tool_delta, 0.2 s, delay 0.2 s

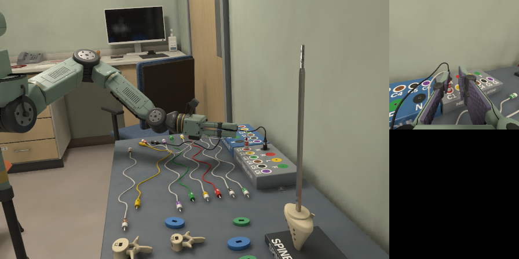R 95 350 1096, 96 10 -25, -25 -6 -97, 19. Base. Camera 1221, -2 30 95, 100 6 0

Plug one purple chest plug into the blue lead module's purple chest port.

R524498471476478512500 B500500500
